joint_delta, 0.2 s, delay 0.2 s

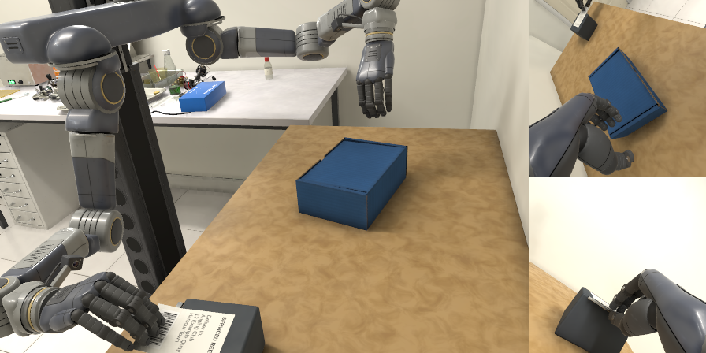R joints 84 24 -18 77 101 -77 -81, 435 -520 841, 83 17 -53, 51 11 85, 0, tips 15 41 124, 21 54 125, 4 55 126, -12 52 122, -28 51 109. L joints 26 86 -60 62 89 -97 -62, 575 136 923, 14 22 -97, 7 97 23, 48, tips 15 -15 125, 21 -78 126, 4 -78 126, -12 -78 122, -27 -81 110. Torso joints 440. Base. Camera 787 -777 1246, -45 77 -46, 89 44 -12

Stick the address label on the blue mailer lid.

R545516522550495445576500t501512495i500493497m500494497r500497498l500500500 L501500500502500500501500t500500500i500500500m500500500r500500500l500500500 B500500499
